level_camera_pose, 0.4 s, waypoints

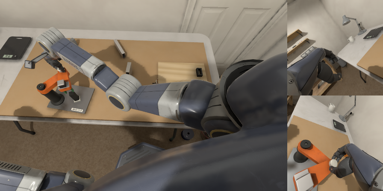R -407 528 419, -1 100 0, -83 -1 55, 21, tips 16 27 124, 21 63 125, 3 62 124, -10 43 56, -22 42 51. L -631 476 105, -45 86 24, 76 51 -40, 40, tips 15 -19 125, 24 -74 125, 6 -74 126, -10 -40 66, -21 -39 59. Base. Head -27 63. Camera 708, 0 89 45, 100 0 0
R398632355499600500417499555021t500500500i500500500m500500500r500500500l500500500 L342619276455586524576551460040t500500500i500500500m500500500r500500500l500500500 B500500500 E500500

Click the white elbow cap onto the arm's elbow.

R398635355500600500417500555006t502540482i499480491m502483493l501500501 L342619276455586524576551460041t500499500l500500499
